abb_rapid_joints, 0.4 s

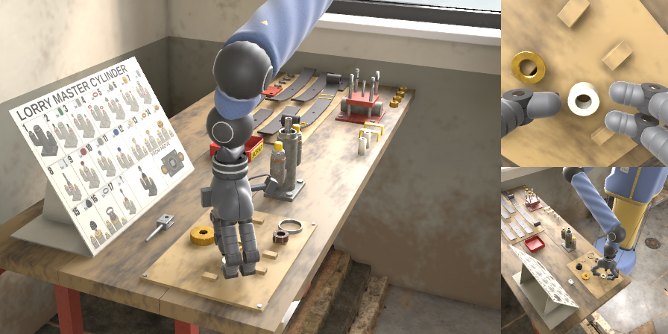R joints 96 -1 -113 72 -70 13 54, 829 161 12, -1 -1 -100, -34 94 -1, 42, tips 0 -33 159, 15 32 160, -15 31 160. Torso joints 684. Base. Camera 775 1105 629, 2 -91 -41, -100 -3 2
MoveAbsJ [96.3,-0.9,-113.3,72.4,-70.3,12.7,54.5], vmax, fine, tool0;
g_MoveTo 42.1;
Set_thumb [0.0,-33.1,158.7];
Set_index [15.2,31.7,160.4];
Set_middle [-15.2,31.3,159.9];
Set_torso [683.9];
Set_base [0.0,0.0,0.0];

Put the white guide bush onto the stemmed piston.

MoveAbsJ [96.0,-0.9,-113.3,72.4,-70.2,12.5,54.5], vmax, fine, tool0;
g_MoveTo 34.7;
Set_thumb [0.0,-27.1,158.7];
Set_index [15.2,26.7,160.4];
Set_middle [-15.2,26.3,159.9];
Set_base [0.0,-0.1,0.0];
